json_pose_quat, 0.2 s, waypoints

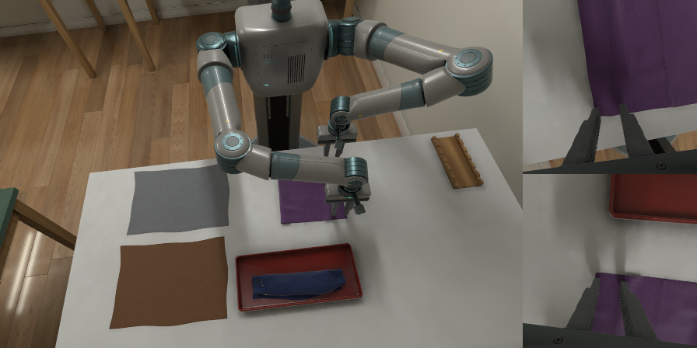R 603 126 895, 0 0 -100, -8 -100 0, 32. L 382 144 895, 0 0 -100, -8 -100 0, 32. Base. Camera 1036 -133 1934, -51 1 -86, 11 99 -6
{"right": {"position": [0.603, 0.126, 0.895], "rotation": [0.001, -0.999, 0.040, 0.002], "gripper": 0.032}, "left": {"position": [0.382, 0.144, 0.895], "rotation": [0.001, -0.999, 0.041, -0.001], "gripper": 0.032}, "base": [0.000, 0.000, 0.000]}

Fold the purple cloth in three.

{"right": {"position": [0.603, 0.127, 0.889]}, "left": {"position": [0.382, 0.145, 0.890], "rotation": [0.001, -0.999, 0.041, -0.002]}}
